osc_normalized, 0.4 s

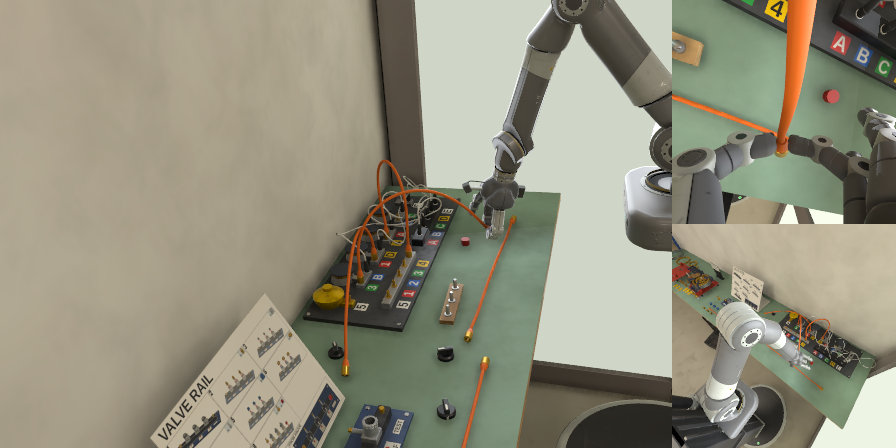R 498 -120 100, 25 -10 -96, 28 -94 17, 9, tips 0 -20 158, 30 94 177, 0 13 160, -30 92 177. Base. Camera 273 1548 1019, 33 -82 -46, -94 -32 -12

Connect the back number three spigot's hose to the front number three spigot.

[0.229, 0.415, 0.107, 0.058, -0.383, -0.489, 1.00, 0.000, 0.029, -0.031, 0.000, 0.000, 0.000, 0.000, -0.037, -0.050, 0.000, 0.006, -0.006, 0.000, 0.000, 0.000]
